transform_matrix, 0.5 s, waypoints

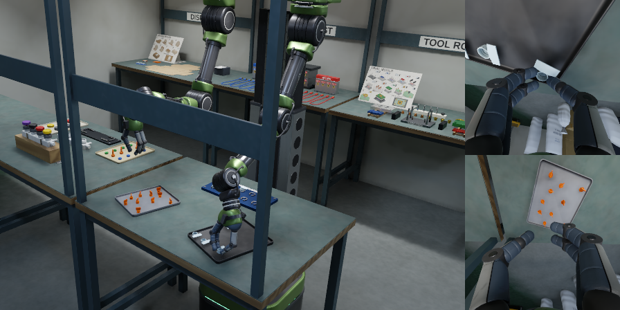R 564 -260 1048, 0 0 -100, -10 100 0, 26, tips 0 -22 145, 12 21 147, -12 21 147. L 665 279 859, 27 -15 -95, 12 99 -12, 12, tips 0 15 145, 12 -17 147, -12 -12 146. Base. Camera 1707 1077 1727, -75 -55 -37, -60 80 4
right matrix: -0.995 -0.098 -0.004 0.564 -0.098 0.995 0.001 -0.260 0.004 0.001 -1.000 1.048; gripper: 0.026; thumb: 0.000 -0.022 0.145; index: 0.012 0.021 0.147; middle: -0.012 0.021 0.147
left matrix: -0.957 0.119 0.265 0.665 0.081 0.985 -0.150 0.279 -0.279 -0.122 -0.952 0.859; gripper: 0.012; thumb: 0.000 0.015 0.145; index: 0.012 -0.017 0.147; middle: -0.012 -0.012 0.146
base: 0.000 0.000 0.000

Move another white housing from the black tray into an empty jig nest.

right matrix: -0.995 -0.098 -0.004 0.563 -0.098 0.995 0.001 -0.260 0.004 0.001 -1.000 1.048
left matrix: -0.965 0.017 0.261 0.550 -0.033 0.982 -0.185 0.227 -0.260 -0.187 -0.947 0.888; gripper: 0.000; thumb: 0.000 0.013 0.145; index: 0.012 -0.013 0.146; middle: -0.012 -0.012 0.145
